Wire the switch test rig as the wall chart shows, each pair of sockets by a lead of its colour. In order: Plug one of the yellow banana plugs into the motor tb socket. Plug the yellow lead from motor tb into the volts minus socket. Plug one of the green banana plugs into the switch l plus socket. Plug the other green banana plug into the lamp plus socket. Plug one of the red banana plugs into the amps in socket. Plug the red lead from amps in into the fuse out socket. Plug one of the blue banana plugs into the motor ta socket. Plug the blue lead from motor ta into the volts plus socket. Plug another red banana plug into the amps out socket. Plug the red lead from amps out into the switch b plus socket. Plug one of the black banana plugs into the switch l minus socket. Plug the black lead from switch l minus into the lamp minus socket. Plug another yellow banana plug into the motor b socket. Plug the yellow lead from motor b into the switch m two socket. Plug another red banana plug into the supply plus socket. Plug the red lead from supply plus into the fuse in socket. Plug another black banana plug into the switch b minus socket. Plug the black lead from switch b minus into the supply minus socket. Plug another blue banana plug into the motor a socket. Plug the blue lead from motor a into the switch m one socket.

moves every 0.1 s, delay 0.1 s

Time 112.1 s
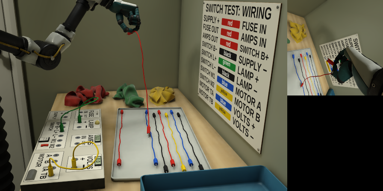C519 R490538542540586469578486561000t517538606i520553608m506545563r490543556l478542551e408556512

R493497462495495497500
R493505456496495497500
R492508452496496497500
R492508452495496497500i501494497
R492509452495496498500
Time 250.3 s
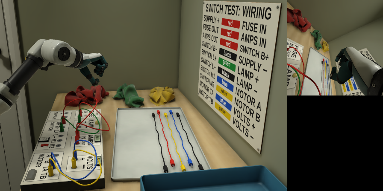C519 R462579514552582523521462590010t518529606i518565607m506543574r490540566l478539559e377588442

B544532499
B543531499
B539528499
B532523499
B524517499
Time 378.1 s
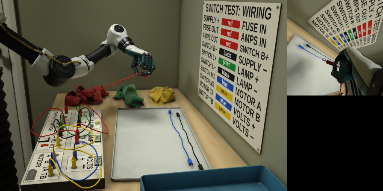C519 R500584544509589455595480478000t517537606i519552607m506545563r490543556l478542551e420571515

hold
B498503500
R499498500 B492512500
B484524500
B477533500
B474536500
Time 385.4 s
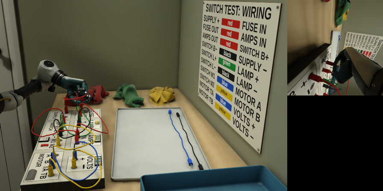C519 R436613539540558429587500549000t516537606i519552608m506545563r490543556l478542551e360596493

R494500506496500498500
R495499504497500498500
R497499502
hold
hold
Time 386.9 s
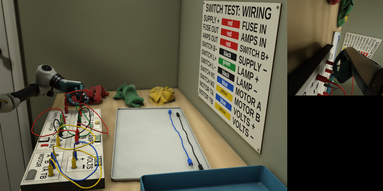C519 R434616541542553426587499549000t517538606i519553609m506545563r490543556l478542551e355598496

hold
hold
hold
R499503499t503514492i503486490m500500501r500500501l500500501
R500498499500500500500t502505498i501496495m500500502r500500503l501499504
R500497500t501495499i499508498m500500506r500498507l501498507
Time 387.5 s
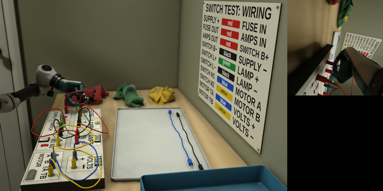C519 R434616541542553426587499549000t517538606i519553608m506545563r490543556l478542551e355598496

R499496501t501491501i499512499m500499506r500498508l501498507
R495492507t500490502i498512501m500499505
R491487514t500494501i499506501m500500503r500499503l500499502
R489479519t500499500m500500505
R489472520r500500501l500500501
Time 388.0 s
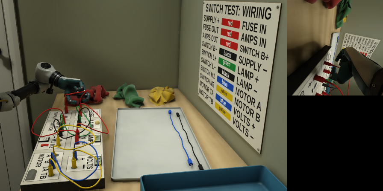C519 R432612544542553426587499549012t517528607i517566608m506544571r490540565l478539559e354598499

R492462516i500499500m500500502
R497455510501501501500m500500501
R510458501504502501500
R524466494507503501500
R538475487510505502500
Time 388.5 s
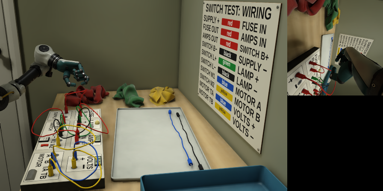C519 R433594549540556428588498547010t518529607i517565608m506544574r490541566l478539560e357597509

R546481483512506503500
R549484480513506503500
R549485480513506503500
R549485481513507502500
R549485481513507502500
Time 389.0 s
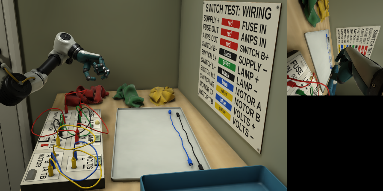C519 R456587541530572437593494537010t518529607i517565608m506544574r490541566l478539560e384584497

R549485481513506502500
R550485481514506503500
R548485481513506503500
R544486483512505502500
R533489488509504501500
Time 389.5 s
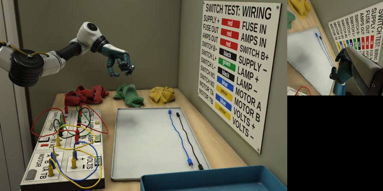C519 R481581532519585451597492525010t518529607i517565608m506544574r490541566l478539560e403561485

R521493493507502500500
R509496497
R502497498501500500500
hold
hold
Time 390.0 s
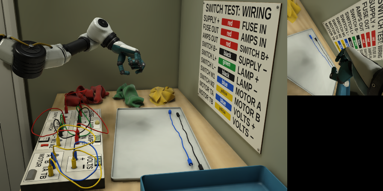C519 R489579529517589458597491521010t518529607i518565608m506544574r490541566l478539560e407553482

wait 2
B500499501
B504492507
R499499500 B511480519
B519467531
B525457539
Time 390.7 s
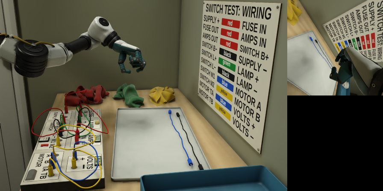C519 R491578534519589459597491524010t518529607i518565608m506544574r490541566l478539560e411554486

B527453543
B526454543
B522461537
B516472527
B508487513
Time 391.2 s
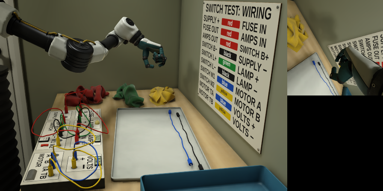C519 R515580569524589461592492538010t518529607i518565608m506544574r490541566l478539560e441554509

hold
hold
hold
hold
hold
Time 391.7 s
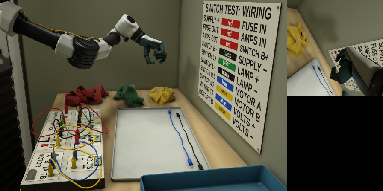C519 R515578574525589462591491540010t518529607i518565608m506544574r490541566l478539560e445553512

hold
hold
hold
hold
hold
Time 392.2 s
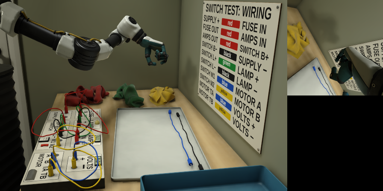C519 R516579575525589462591492540010t518529607i518565608m506544574r490541566l478539560e445554513

R503507495501501500500
R507518489502501501500
R513530482504502502500
R517537477506503502500
R519539474509504503500
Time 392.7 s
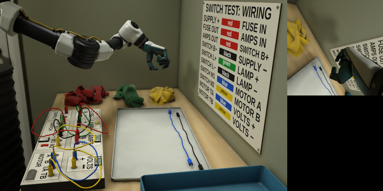C519 R519586571523590464592492538010t518529607i518565608m506544574r490541566l478539560e445551508

R519538474511505504500
R519533475513507506500
R518531475515508507500
R518528475517508507500
R517528474517508506500
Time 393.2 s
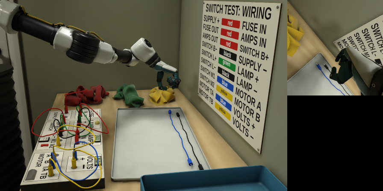C519 R529606559512597480596494527010t518529607i518565608m506544574r490541566l478539560e447546500

R517526476516508506500
R515525478514508506500
R511519483511506505500
R506512489507504503500
R501503495504502500500
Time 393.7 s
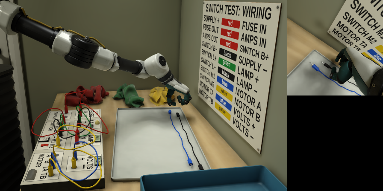C519 R537620549499600505599500513010t518529607i518565608m506544574r490541566l478539560e445551502

R498500498
hold
hold
hold
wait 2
R496496499
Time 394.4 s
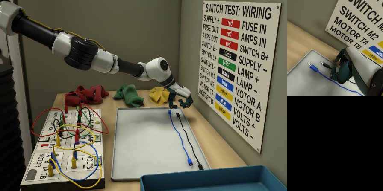C519 R538621548499600509599500511010t518529607i518565608m506544574r490541566l478539560e444552502

hold
hold
hold
R496504506500501500500
R495512511500503501500
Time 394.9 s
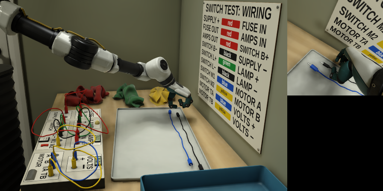C519 R538622548500600509599500511010t518529607i518565608m506544574r490541566l478539560e444552502

R494516513500503501500
R495515511500502500500
R496512505
R496509501
R494505498
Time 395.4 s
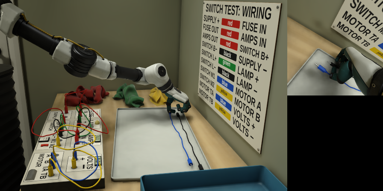C519 R537629553499600509600501508010t518529607i518565608m506544574r490541566l478539560e441560512

R490501499
R487500498
R487500498
R491499496
R496497494
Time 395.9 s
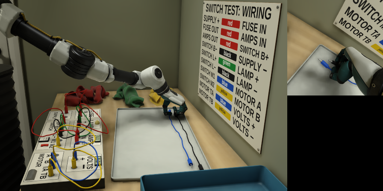C519 R533631552499600509600500508010t518529607i517565608m506544574r490541566l478539560e440561506

R500496492
R502496491
R502495492
R501495494
hold
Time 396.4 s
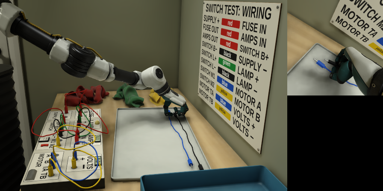C519 R534630549499600509600500508010t518529607i517565608m506544574r490541566l478539560e441558503

hold
R498498499
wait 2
R498500500500497500500
R498502500499495500500
R498503500499494499500
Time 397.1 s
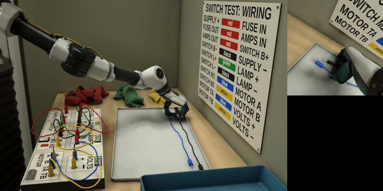C519 R534630548499600509600500509010t518529607i517565608m506544574r490541566l478539560e441558503

R498503499500494500500
Ri500501501
hold
hold
Ri500503502
Ri499503502
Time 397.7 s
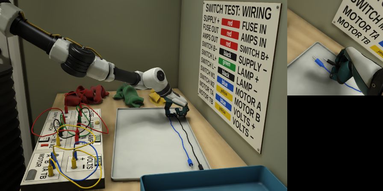C519 R535631548499600509599499517009t517529607i518563607m506544574r490541566l478539560e441559504

Rt500505500i500497502
R497502500499500501500i500496501
Ri501496500
Rt500503500i501495500
Ri500496501
Rt500502500i500496501
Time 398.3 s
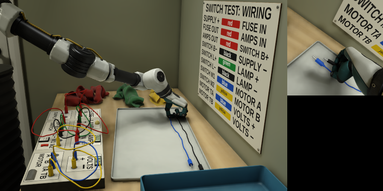C519 R535632548499600508599500517000t517535607i519557608m506544574r490541566l478539560e441559505

Rt500502500i500500499
Rt500503499i500501499
Rt501503498i501495498m500500499l501500499
Rt501506496i502490496m500500497r500500497l501500497
Rt501510493i502487493
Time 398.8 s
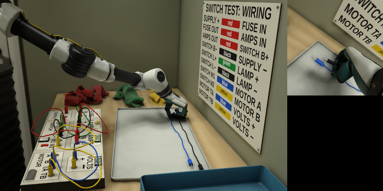C519 R535632548498600508599500517000t518537606i519554608m506544574r490541566l479539559e441559505

Rt501511494m500500497r500500497l501500497
R498496500m500500497r500500497l501500498
R497494500m500500497l501500498
R497491500i500489493m500500497r500500497l500500498
R498489499m500500497l500500498
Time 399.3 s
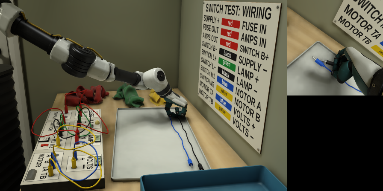C519 R535631548499600508599500517000t518538606i521552607m506544569r490540561l479539555e441559504

R498485499m500500497r500501497l500500498
R498480499
R498477500t502511494m500500497r500501498l500501498
R498479500
R497485500
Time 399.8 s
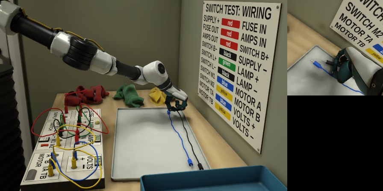C519 R535624548499600508599500517000t517538606i521552607m506544564r490541557l479540552e444551499

Rm500501499r500501499l500501499
hold
hold
hold
B493504495
B481511486
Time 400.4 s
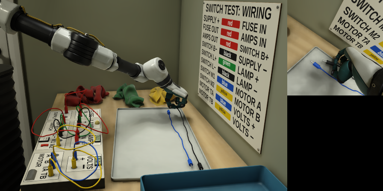C519 R535622548498600508599500517000t517538606i521552607m506545563r490542556l478541551e445547497

B468518476
B458523469
B452527464
B450529462
R497497501 B452527464
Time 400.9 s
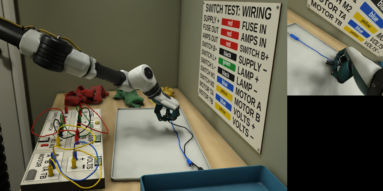C519 R520622507499600508600500506000t517538606i521552607m506545563r490542556l478541551e429546471

B459523469
B469518476
B481511486
hold
hold
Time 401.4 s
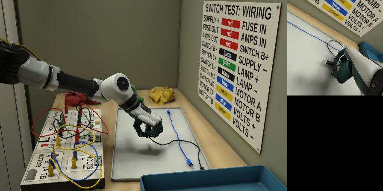C519 R504621476500600509600500497000t517538606i521552607m506545563r490542556l478541551e408548445

hold
hold
R496495498
hold
hold
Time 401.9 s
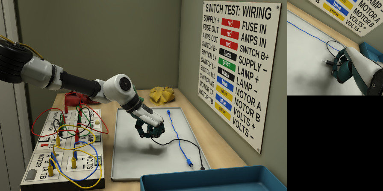C519 R506622477500600508600500497000t517538606i521552607m506545563r490542556l478541551e409547444

hold
hold
R496489508497498499500
R494479517493496498500
R493466528489494496500
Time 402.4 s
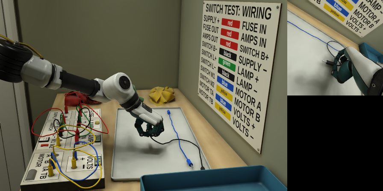C519 R505620479501600506600499499000t517538606i521552607m506545563r490542556l478541551e409546444

R492459535486492495500
R491454539484491494500
R491454538484491494500
R492455538484491495500
R492456538484491495500
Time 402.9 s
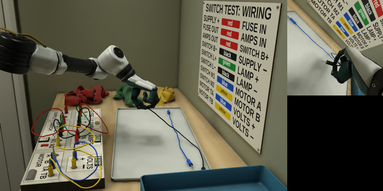C519 R503600495511598481599492514000t517538606i521552607m506545563r490542556l478541551e411542447

R491456540484491495500t501510495i500490494r500501499l500501500
R491455540483491494500t501507496i500493496m500500501r500501500l500500501
R491456540483491494500t500504498i499496498m500499502r500500502
R491456540483491495500m500499504r500499503l501499503
R492456541484491495500m500499504r500499503l501499503
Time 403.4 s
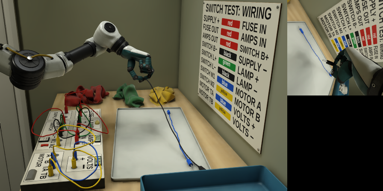C519 R500578514524588458594489532000t517537606i519552608m506544564r490543557l478541552e409559470

R492456541484491495500m500500504r500499503l501499503
R492456540483491494500
R491456539483491494500
R491455539484491494500
R492455538484491494500
